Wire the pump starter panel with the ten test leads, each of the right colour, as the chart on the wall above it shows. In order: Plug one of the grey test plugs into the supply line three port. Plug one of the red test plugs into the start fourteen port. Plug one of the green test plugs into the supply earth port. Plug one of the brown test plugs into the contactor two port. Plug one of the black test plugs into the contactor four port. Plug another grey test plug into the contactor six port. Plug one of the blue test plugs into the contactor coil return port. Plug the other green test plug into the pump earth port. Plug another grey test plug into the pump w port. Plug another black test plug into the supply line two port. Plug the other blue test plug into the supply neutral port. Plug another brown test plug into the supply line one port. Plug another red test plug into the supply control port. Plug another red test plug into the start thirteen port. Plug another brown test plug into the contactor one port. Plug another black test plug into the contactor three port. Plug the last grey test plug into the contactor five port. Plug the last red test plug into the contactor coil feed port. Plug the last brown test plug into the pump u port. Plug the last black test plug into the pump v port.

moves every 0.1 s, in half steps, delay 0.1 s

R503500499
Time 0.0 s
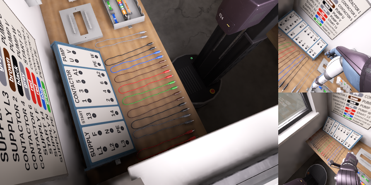C570 R514633409500600500409500458081t513490603i518589604m503590605r489590602l476588586e567604477

Rm500499500
Ri498500500m500484499r500491501l500498501
R502498497i496500500m500463488r500464495l502480506
Ri496500500m501453468r502447473l505455497
Ri497500500m502465463r502457456l506449473
Rl503468461
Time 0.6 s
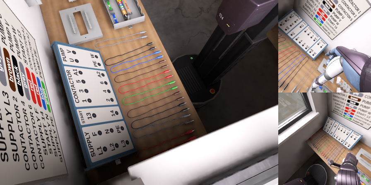C570 R514633408500600500409500458064t513490603i514589604m504544584r490543587l479553589e567604477

Rm501496489l502490471
Rm500499495l500500486
Rm500500496r500501496
R503494499r500500498l501500498
R503482499r500500498l500500499e501484503
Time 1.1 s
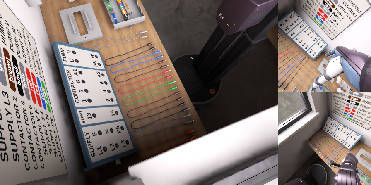C570 R514633408500600500409500458061t513489603i513589604m505536563r491533557l482532551e567604477

R503466499r500500498e499466502
R502452497r500500499e500454500
R502442497e501452498
R504444498e501452498
R503452499e502454501
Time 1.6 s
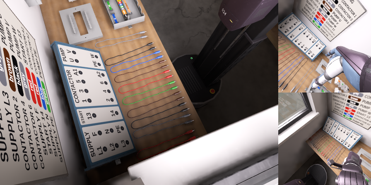C570 R514623408500600499409500458061t513489603i513589604m505536563r491533556l482532550e567596476

R503456499e499456502
R501454498e499456502
R501454498e500454500
R501458498e499456502
R504468498e498460506
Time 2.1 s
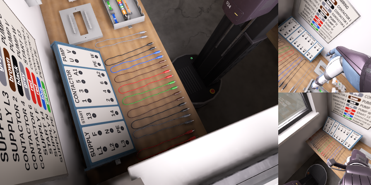C570 R514610409500600500409500458061t513489603i513589604m505536563r491533556l482532550e567583476

hold
hold
hold
hold
hold
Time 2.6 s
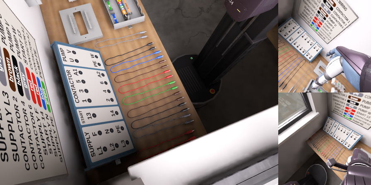C570 R514609409500600500409500458061t513489603i513589604m505536563r491533556l482532550e567580477

hold
B503499506
B508498518
B514496531
B519495543
B524494554
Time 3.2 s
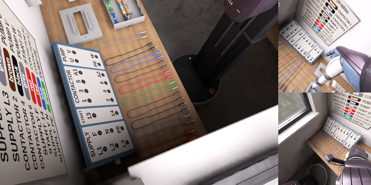C570 R513608402500600499411500454061t513489603i513589604m505536563r491533556l482532550e562580472

B528494563
B531493570
B533493575
B534492577
B534492578
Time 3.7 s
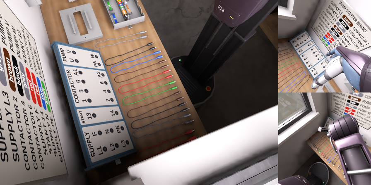C570 R508609366501600500425500434061t513489603i513589604m505536563r491533556l482532550e540580446

B534493577
B533493574
B530493567
B526494559
B522495550
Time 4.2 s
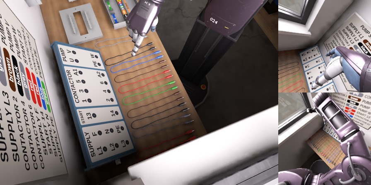C570 R513609324501600500445500416061t513489603i513589604m505536563r491533556l482532550e522580411

B517496539
B511497527
B506498514
hold
hold
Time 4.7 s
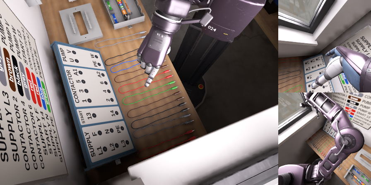C570 R520609306501600500457500410061t513489603i513589604m505536563r491533556l482532550e517580393

hold
hold
hold
hold
hold
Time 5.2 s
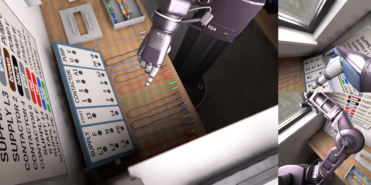C570 R519609307501600500456500410061t513489603i513589604m505536563r491533556l482532550e517580393

R508498503500502500500t500501500i500499500
R529500507501516496500t500508501i500491500
R553510511501528491500t500512496i500486493
R562544512501532491500t500514490i500485487
R553582511503528492500t500513487i500489488
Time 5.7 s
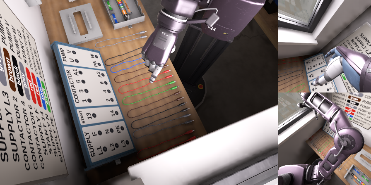C570 R526610308505600500446502416044t513500603i513575601m505536563r491533556l482532550e520577393

R535606509502522494500t500511490i500490493e488512490
R523602505502518494500t501511495i501489498e484520485
R514566504t501510498i502488500e489514488
R509524501t501508499i500498499r500501499
Rt501512497i502491496m500500498r500501498l501501498
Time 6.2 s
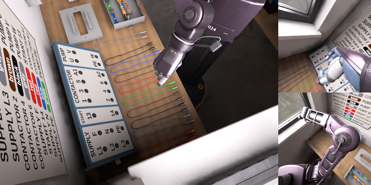C570 R532631310509600500434506425017t514517591i514558591m505536563r491533556l482532550e518579390

R504498501t500505500i500498500m500500499r500501500l501500500
Rt500501499i501492498m500500499r500500499l501500499
Rt501511495i503484493m500500498r500500498l500500498
R508506496499496497500t500499500i500499500m500500501r500499500l500500501
R530528484501484491500t500497502i499507504r500500501l500500501
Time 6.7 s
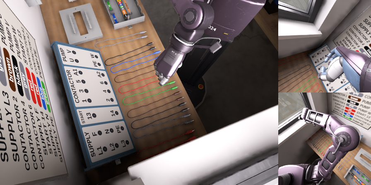C570 R533631310509600500434506425004t514526589i516549588m505536561r491534554l482533549e518579390

R551552474503470485500
R561576466503462481500
R559588465503460478500
R557596468503460478500e477556449
R555600471502460479500e480560446
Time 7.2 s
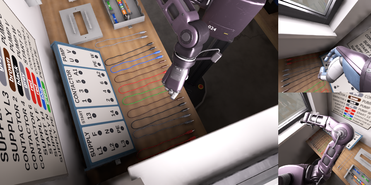C570 R545647303522597507458516411010t514523590i515555592m505536562r492534555l482533550e513590379

R552604472500464481500e483566446
R549606473500466481500e486574445
R547608476502468482500
R544610477501468484500
R543612478501470484500
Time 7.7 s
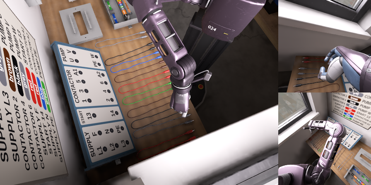C570 R556670297533593516486522403010t514523590i515555592m505536562r492534555l482533550e511604368

R540610479501472484500
R538612479500474486500
R535612480500474486500e516606461
R533614483502474487500
R529614485501476488500
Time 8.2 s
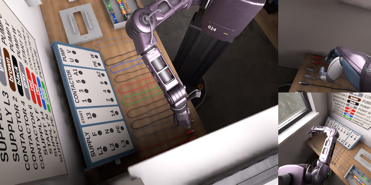C570 R566698292540588527513523404010t514523590i515555592m505536562r492534555l482533550e512630356

R524606489499482490500
R517588492499486494500
R511552498499492497500e519556496
Re506526502
R502500501
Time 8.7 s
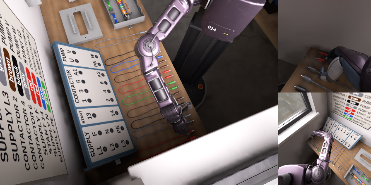C570 R571722290542584534530523407010t514523590i515555592m505536562r492534555l482533550e519654352

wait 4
R504498501
hold
hold
R503498502
hold
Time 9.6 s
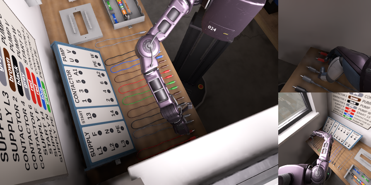C570 R571722289542584534530522407010t514523590i515555592m505536562r492534555l482533550e519654352

R503500502
R517516511500502500500
R536538526500506500500
R543552533500506500500
R538554530500504500500
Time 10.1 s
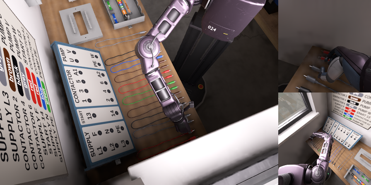C570 R575726293543584533527522406010t514523590i515555592m505536562r492534555l482533550e519655352

R526548519
R517540511
R507524504
R503512502
hold
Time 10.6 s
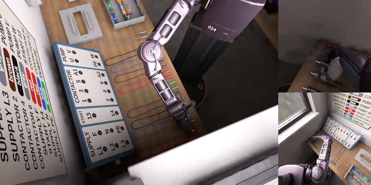C570 R579736296543584532526523406010t514523590i515555592m505536562r492534555l482533550e522661352

Rt500502500i500498500
Rt500504499i500496499
Rt501513495i502488494m500500498r500500498l500500498
Rt503521489i504481488m500500497
Rt503521488i504482488r500500497l501500498
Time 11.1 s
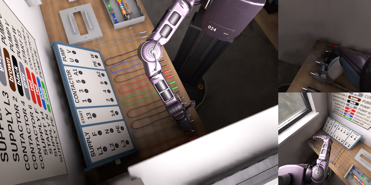C570 R579736296543584532526523406003t515528589i515550590m505536561r492534554l482533549e522661352

Rt502516491i503485492m500500497l501501498
Rt501514491i502488493r500500498
R503500499t502520485i503485490m500500497r500500498l500500498
Rt502519486i502485491r500500498l500500498
Rt503522483i501482488m500500497r500500498
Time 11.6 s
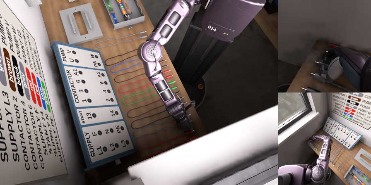C570 R579736296543584532526522406002t514528591i517549590m505536556r492534551l482533546e522661352

Rt504523482r500500498l500501498
R502502501t505526480i504479486m500500498r500501498
Rm500501498
Rr500501499l500501499
hold
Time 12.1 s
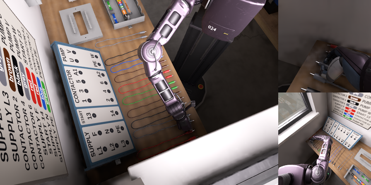C570 R579736296543584532526522406002t515528592i516549590m505537553r492535548l482534544e522661352

hold
R503502502t503519487i503485492
R503500502t501505498i501496499
R502500501t500498500i500501500
Rt500496500i500504500
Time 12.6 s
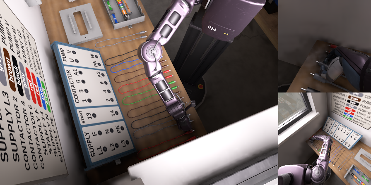C570 R579736296543584532526522406002t516528592i516549591m505537553r492535548l482535543e522661352

R500504500
R500506500i500501500
Rt499508498i500497501m500499509r500499508l501498507
R502502501t499508498
Ri500496501
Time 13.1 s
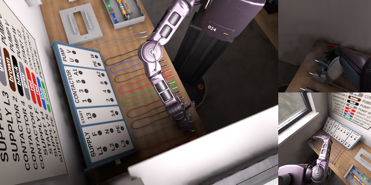C570 R579737295543584532526522406003t515528591i516550591m505536558r492534552l482533547e523662352

Rt500504498i500496498r500500501
Rt502513491i503487491m500500499r500500498l500500499
Rt503522484i504480484m500500497l500500498
Rt504524483i506479483r500500497
Ri506478482m500500497l501500498
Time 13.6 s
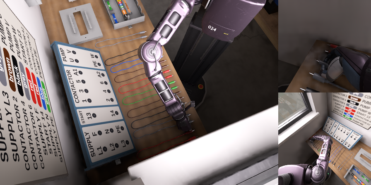C570 R579737295543584532526522406000t515530590i515550591m505536560r492534554l482533548e522662352

Rm500500497r500500498l501500498
Rr500500498
Rm500500497r500500498l500500498
hold
R500492500m500500498r500500498l500500498
R497466501
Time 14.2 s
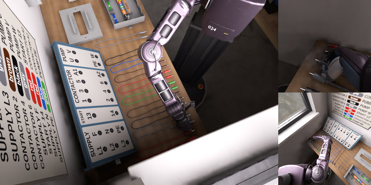C570 R579737295543584532526522406000t515530590i515550591m505536555r492534550l483533545e522662352

R491442496503504495500t503522485i505478483m500501498r500501498
R480432494511516483500t502518489i504481487l500501499
R472440491522526471500t501513493i503485491m500501498r500501498l500501498
R468452491527532463500t501510495i503488493
R469464489528534461500r499501499l500501499
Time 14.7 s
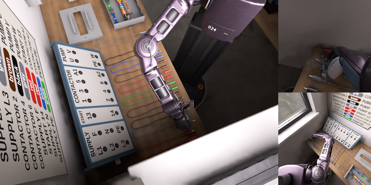C570 R575725294554577533520527406000t515531590i516550592m505537552r492534548l482534543e517657355

R471472490529534459500e487520523
R471476490529534459500
R469480492529536459500
R469482492529536459500
R471484493529536459500
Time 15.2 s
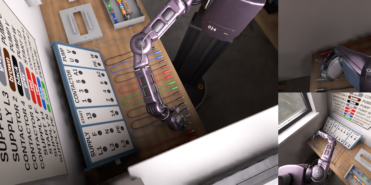C570 R567716291587541526504548412001t515530590i515549592m505538552r491535547l482535542e513664362

R471486493528534461500
R471488493528534461500
R471488493529536459500
R473490494529536459500
R473490494529536459500
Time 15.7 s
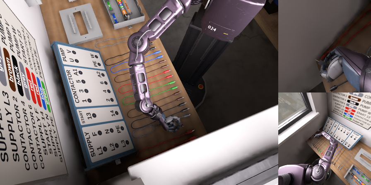C570 R560711288600503502499568427001t515530590i515550592m505538552r491535547l482535542e512670368

R473490494528534461500
R473490494528534461500
R476492493528536458500
R476492493528536458500e490510527
R476492493529536459500
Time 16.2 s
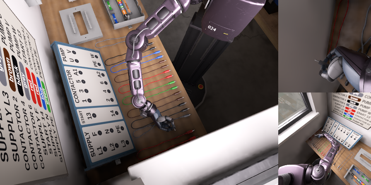C570 R553708286593475473506582444001t515530590i515550592m505538552r491535547l482535542e510673373

R473492494528534461500t501510495i503487491m500500501r500501500
R473494494529534459500
R474494492529536459500
R475492491529536459500
R474492492529536459500
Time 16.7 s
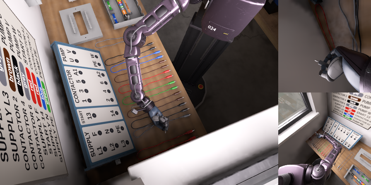C570 R545706283567458439522590462001t515530590i515549591m505538553r491536547l482535542e507675380

R472492491529534459500
R474494492528534461500
R472494488528536461500
R472494488529536459500
R470496487529534459500
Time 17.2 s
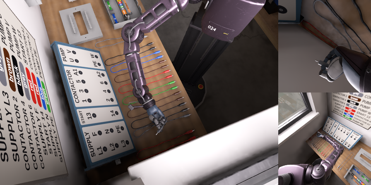C570 R536705279529459413543586474001t515530590i515549591m505538553r491536547l482535542e505675384

R468496486528534461500
R465498484528536461500t501513493i502489494
R463500483529536459500
R459504482529534459500
R452510478526532464500
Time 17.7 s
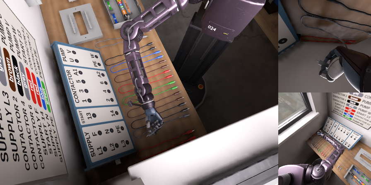C570 R526705275490480403565573478001t515530590i515550592m505538553r491536547l482535542e504673384

R438524474519524474500
R432534472513514484500
R439536476i503487493
R456530483t502516491i503485491
R479516491t503518488i504483488
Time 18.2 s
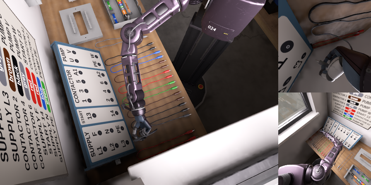C570 R509713268470498404574562476001t515530590i515549592m505538553r491536547l482535542e506666374

R497504498t503519488
Rt502514492i503487492m500501499r500501499l500501500
Rt501512493i502488493
hold
R503490502
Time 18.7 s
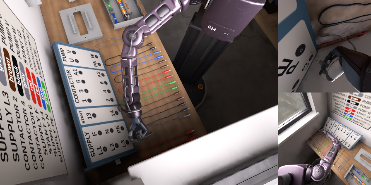C570 R507714268471498404574562476001t514530591i520549592m505539552r492537546l482536542e506666373

R505478503
R505470503t505512493i494491494m500499501r500500501l500499500
R506470502
R504478501
Rt506513492i496489493
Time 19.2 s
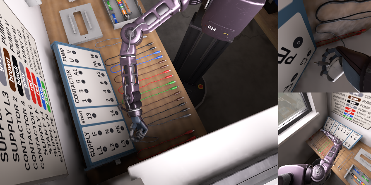C570 R508709268470498404574562476000t512530591i521548591m505538553r492537547l481535542e504663374

hold
hold
hold
hold
Rt506513492i497488492
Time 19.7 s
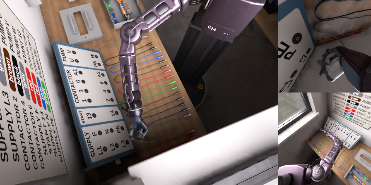C570 R508709268470498404574562476000t514530591i521548592m505538553r492537547l481535542e504663374

hold
hold
Rt503513493i502490495
hold
hold
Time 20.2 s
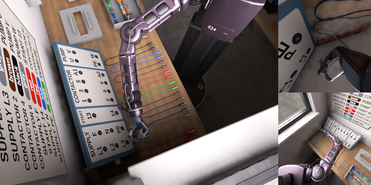C570 R508709268471498404574562476001t519530590i515549592m505538553r492537547l481535542e504663374

hold
hold
R502502501501502498500t499512493i502489494
R500506500
R498508499
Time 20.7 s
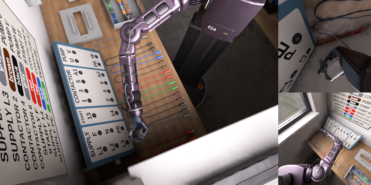C570 R508709268470498405574562476001t519530590i515549592m505538553r492537547l481535542e504663374

R497510501503500499500
R497510501
R497508501501502498500
R498510499501502498500
R498510499
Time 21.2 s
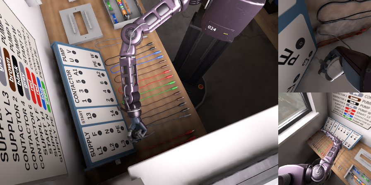C570 R506712268469500405575562476001t518530590i515549592m505538553r492537547l481535542e505664373

R498510499501500498500
R499510502502500497500
R497508501
R497508501503502499500
R500506500
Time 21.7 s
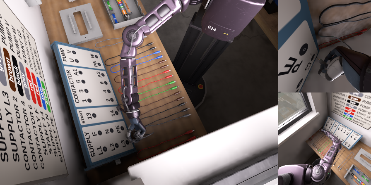C570 R505715268469502405576561476001t518530590i515549592m505538553r492537547l481535542e506664371

R500504500
R498502499t499512494i502489493
R498502499
hold
R500502500
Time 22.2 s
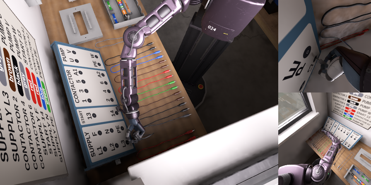C570 R504716267468503405576561476001t517530590i515549592m505538553r492537547l481535542e507664370

R498502499
R497504501
R502498501t502514492i503486491
Rt502515491i503485490
hold
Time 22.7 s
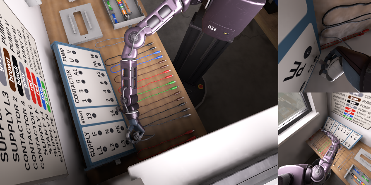C570 R504716267468503405576561476001t515530590i515550592m505538553r492537547l481535542e507664370

hold
hold
hold
R502500501498500499500t502513493i502487492r500500499
R500502500t501511494i501488493
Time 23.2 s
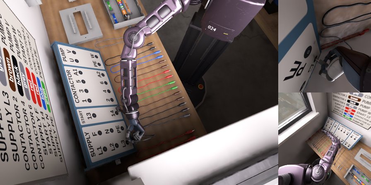C570 R504716267468503405576561476001t515530590i516550592m505538553r492537547l481535542e507664370

R500504500
R498504499
R493502503t502514492i495485489
Rt504516491i495483487
Rt505518489i497481485
